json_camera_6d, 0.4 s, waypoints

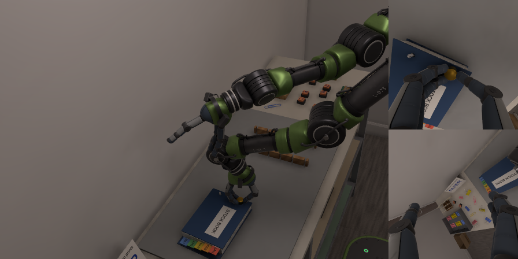R 0 40 1245, -53 74 41, 77 22 60, 126, tips 0 -75 145, 12 74 147, -12 74 146. L 162 240 1558, 6 77 64, 98 9 -20, 13, tips 0 14 143, 12 -17 146, -12 -16 146. Base. Camera 1243, -10 -77 -63
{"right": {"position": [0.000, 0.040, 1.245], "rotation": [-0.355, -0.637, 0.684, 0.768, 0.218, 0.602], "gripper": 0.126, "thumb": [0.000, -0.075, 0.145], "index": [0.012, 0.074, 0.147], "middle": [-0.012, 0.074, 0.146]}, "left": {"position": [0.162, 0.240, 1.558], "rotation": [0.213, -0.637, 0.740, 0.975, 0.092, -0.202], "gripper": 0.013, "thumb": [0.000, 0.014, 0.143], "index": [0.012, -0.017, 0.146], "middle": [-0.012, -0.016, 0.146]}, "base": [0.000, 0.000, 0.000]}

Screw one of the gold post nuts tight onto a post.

{"right": {"position": [-0.001, 0.040, 1.244], "rotation": [-0.358, -0.635, 0.684, 0.772, 0.210, 0.599], "gripper": 0.126, "thumb": [0.000, -0.075, 0.145], "index": [0.012, 0.074, 0.146], "middle": [-0.012, 0.074, 0.147]}, "left": {"position": [0.158, 0.242, 1.553], "rotation": [0.882, -0.361, 0.304, 0.465, 0.556, -0.689], "gripper": 0.000, "thumb": [0.000, 0.000, 0.137], "index": [0.012, -0.002, 0.140], "middle": [-0.012, -0.003, 0.141]}, "base": [0.000, 0.001, 0.000]}
